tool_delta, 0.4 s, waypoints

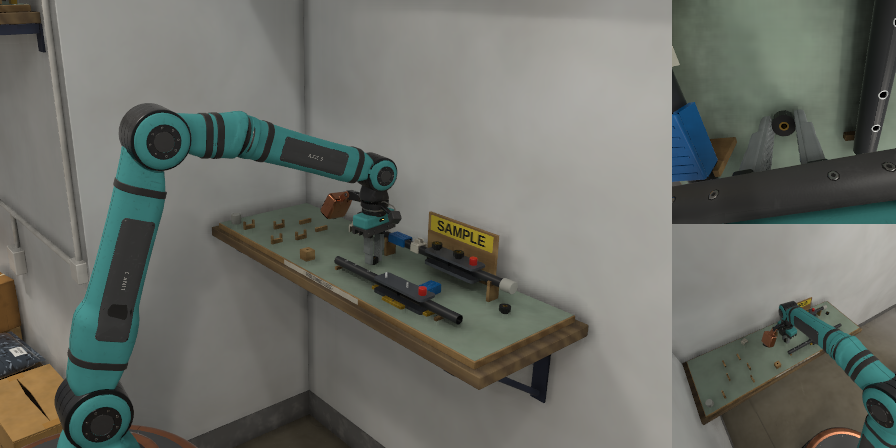R 95 674 1647, 0 100 0, -70 0 -71, 24. Camera 710, 0 33 94, 100 0 0

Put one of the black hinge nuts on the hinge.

R511507467504502496477
